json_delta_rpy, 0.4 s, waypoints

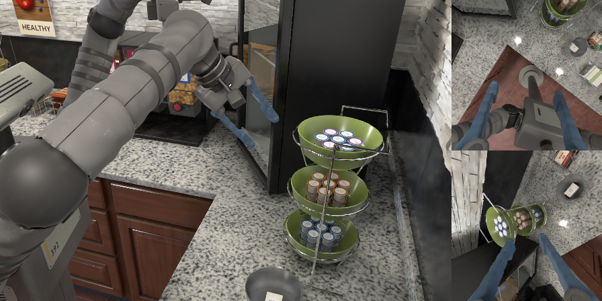R 550 63 465, 54 29 -79, -67 -41 -62, 56. L 341 237 536, 0 0 -100, 21 -98 0, 124. Camera 503 -639 810, -3 87 -50, 100 3 0

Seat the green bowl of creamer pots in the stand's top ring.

{"done": true}
